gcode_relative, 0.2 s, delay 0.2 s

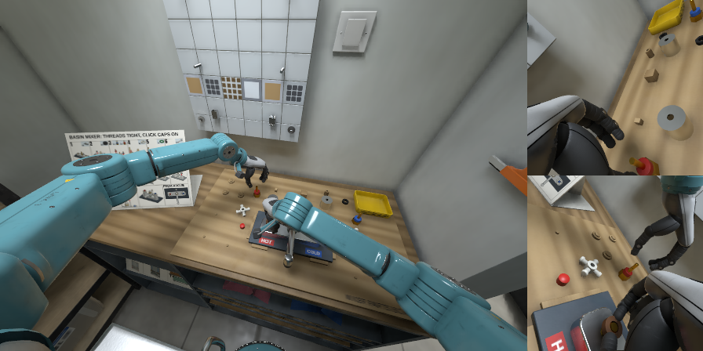R 471 78 62, 0 0 -100, 87 50 0, 9, tips 17 29 107, 18 63 108, 6 44 66. L 621 168 93, 0 0 -100, -79 61 0, 42, tips 15 -18 124, 24 -75 125, 6 -75 125. Base. Camera 146 20 577, 72 18 -67, 24 -97 0

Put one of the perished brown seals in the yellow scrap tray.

T1 G91 G1 X0.6 Y-2.1 Z20.4 A0.0 B0.0 C0.0 S0.0
T1 M100 (middle) 0.0 1.0 -0.7
T2 G91 G1 X0.0 Y0.0 Z0.0 A0.0 B0.0 C0.0 S41.9
